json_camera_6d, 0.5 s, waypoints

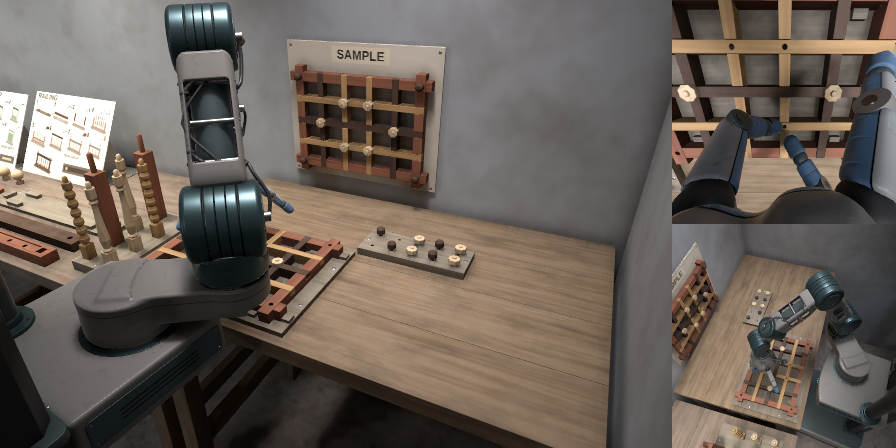R -226 -4 1109, 3 88 48, -30 -45 84, 11, tips 0 -17 154, 122 0 140, 0 13 152, -122 0 140. Base. Camera 1410, -3 -87 -48
{"arm": {"position": [-0.226, -0.004, 1.109], "rotation": [-0.954, 0.165, -0.250, -0.299, -0.453, 0.840], "gripper": 0.011, "thumb": [0.000, -0.017, 0.154], "index": [0.122, 0.000, 0.140], "middle": [0.000, 0.013, 0.152], "ring": [-0.122, 0.000, 0.140]}, "base": [0.000, 0.000, 0.000]}

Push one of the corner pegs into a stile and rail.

{"arm": {"position": [-0.034, -0.018, 1.124], "rotation": [-0.954, 0.168, -0.247, -0.297, -0.453, 0.840], "gripper": 0.028, "thumb": [0.000, -0.023, 0.158], "index": [0.124, 0.000, 0.138], "middle": [0.000, 0.023, 0.158], "ring": [-0.124, 0.000, 0.139]}, "base": [0.000, 0.000, 0.000]}
